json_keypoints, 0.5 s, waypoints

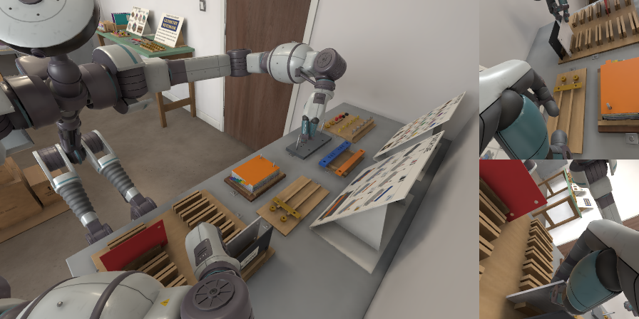R 762 11 99, -5 56 -83, -93 28 25, 0, tips 22 48 153, 26 66 155, 9 54 83. L 713 488 161, 0 0 -100, -38 93 0, 12, tips 24 -35 133, 26 -81 135, 8 -54 93. Base. Camera 948 -196 584, -47 63 -62, 77 64 6
{"right": {"points": [767.8, -55.6, 198.2, 770.8, 8.4, 96.2, 752.3, 14.0, 101.2], "thumb": [21.7, 48.2, 152.6], "index": [26.5, 65.8, 154.9], "middle": [8.9, 53.7, 82.6]}, "left": {"points": [712.7, 487.5, 281.1, 707.0, 502.6, 161.1, 719.0, 472.8, 161.1], "thumb": [24.3, -35.1, 133.3], "index": [26.2, -81.0, 135.4], "middle": [8.3, -54.1, 92.6]}, "base": [0.0, 0.0, 0.000]}

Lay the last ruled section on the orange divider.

{"right": {"points": [766.4, -54.9, 271.5, 769.7, 8.9, 169.4, 750.6, 14.7, 174.5], "thumb": [24.4, 68.6, 145.3], "index": [28.9, 45.1, 146.1], "middle": [8.9, 54.7, 79.1]}, "left": {"points": [712.8, 487.6, 281.3, 707.1, 502.5, 161.3, 719.1, 473.0, 161.3], "thumb": [24.4, -34.7, 133.3], "index": [26.2, -81.0, 135.5], "middle": [8.4, -54.7, 91.8]}, "base": [0.1, 0.2, 0.000]}
